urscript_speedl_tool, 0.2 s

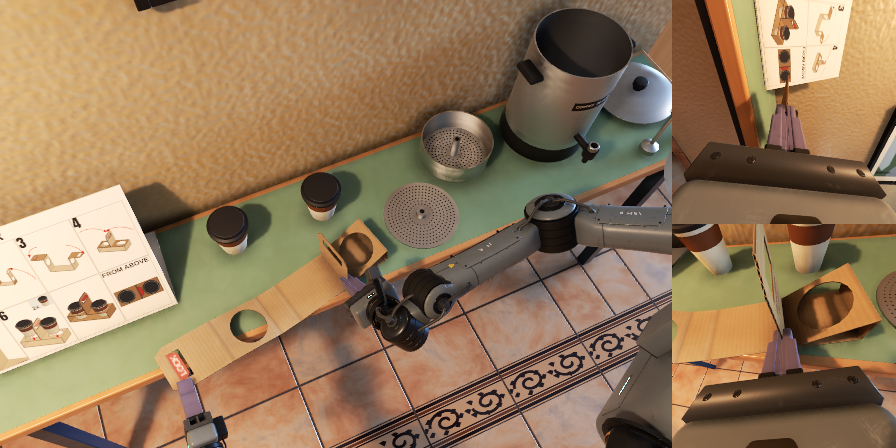R 13 1148 467, -48 57 67, 80 -3 61, 1. L -297 1108 240, -41 6 91, 19 -97 14, 1. Base. Camera 1177, -1 88 47, 100 1 0

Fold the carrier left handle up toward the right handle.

speedl(in_tool([0.000, 0.000, 0.000, 0.00, 0.00, 0.00]), a=5) # right
rq_move(255) # right
speedl(in_tool([-0.039, 0.211, 0.008, 0.08, -0.01, 0.42]), a=5) # left
rq_move(254) # left
set_base([0.000, 0.000, 0.00])
